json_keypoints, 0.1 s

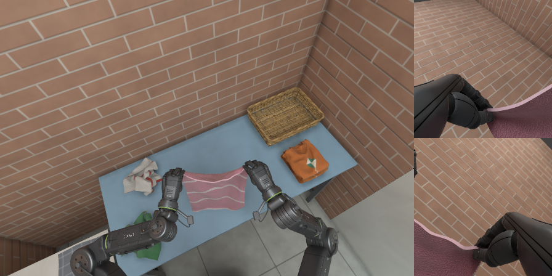R 531 -112 554, 74 34 -57, 52 25 82, 0, tips 13 32 105, 17 41 105, 5 42 107, -10 39 103, -23 40 92. L 530 117 552, 80 -17 -57, -56 12 -82, 0, tips 13 -32 105, 19 -41 105, 6 -41 107, -10 -38 102, -23 -40 92. Base. Camera 185 -13 1328, 53 3 -85, -5 -100 -7
{"right": {"points": [441.1, -153.4, 622.6, 525.4, -114.7, 545.8, 535.7, -109.7, 562.2], "thumb": [12.8, 32.3, 104.9], "index": [17.4, 40.5, 105.0], "middle": [5.0, 41.6, 106.8], "ring": [-10.4, 38.5, 102.5], "little": [-22.8, 39.6, 91.9]}, "left": {"points": [433.1, 136.9, 620.7, 524.1, 117.9, 544.2, 535.2, 115.5, 560.7], "thumb": [12.5, -31.8, 105.1], "index": [18.6, -41.4, 105.3], "middle": [5.5, -41.4, 107.4], "ring": [-10.4, -37.8, 102.0], "little": [-22.7, -39.9, 91.8]}, "base": [0.0, 0.0, 0.000]}

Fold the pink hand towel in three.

{"right": {"points": [443.7, -154.9, 621.5, 527.7, -116.0, 544.6, 538.1, -111.1, 561.0], "thumb": [16.6, 61.5, 89.9], "index": [16.1, 25.8, 98.0], "middle": [4.1, 29.9, 100.2], "ring": [-10.4, 38.9, 102.4]}, "left": {"points": [435.6, 135.2, 620.1, 526.5, 116.5, 543.3, 537.6, 114.1, 559.7], "thumb": [16.3, -61.5, 90.5], "index": [15.6, -25.8, 97.7], "middle": [4.0, -30.0, 101.0], "little": [-23.5, -40.4, 91.8]}, "base": [14.9, -17.9, 0.021]}
